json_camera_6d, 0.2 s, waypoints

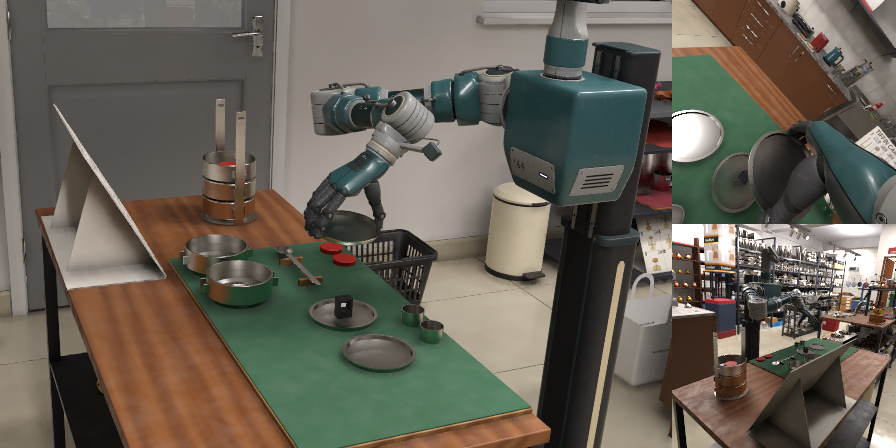R 22 10 1593, -13 91 39, -84 11 -54, 96, tips 15 -17 120, 21 114 119, 4 115 120, -12 113 118, -28 108 99. Base. Camera 737, 5 -94 -34
{"arm": {"position": [0.022, 0.010, 1.593], "rotation": [0.535, 0.391, -0.749, -0.835, 0.112, -0.538], "gripper": 0.096, "thumb": [0.015, -0.017, 0.120], "index": [0.021, 0.114, 0.119], "middle": [0.004, 0.115, 0.120], "ring": [-0.012, 0.113, 0.118], "little": [-0.028, 0.108, 0.099]}, "base": [0.000, 0.000, 0.000]}

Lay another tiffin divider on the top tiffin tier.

{"arm": {"position": [0.000, -0.025, 1.632], "rotation": [0.549, 0.393, -0.738, -0.826, 0.121, -0.550], "gripper": 0.096, "thumb": [0.014, -0.002, 0.124], "index": [0.020, 0.102, 0.123], "middle": [0.004, 0.110, 0.121], "ring": [-0.012, 0.111, 0.119], "little": [-0.028, 0.109, 0.099]}, "base": [0.000, 0.001, 0.000]}
